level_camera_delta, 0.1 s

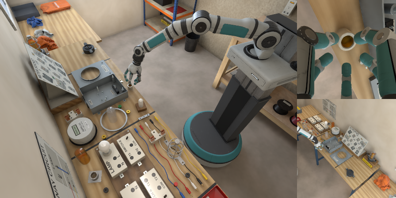R -123 936 917, -28 94 -19, -78 -11 62, 49, tips 0 -33 146, 31 -10 147, 19 26 147, -19 26 147, -31 -10 147. Base. Camera 1889, 0 78 62, 100 0 0

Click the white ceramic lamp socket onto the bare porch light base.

R495504496500500500499t500500500i500500500m500499500r500499500l500500500
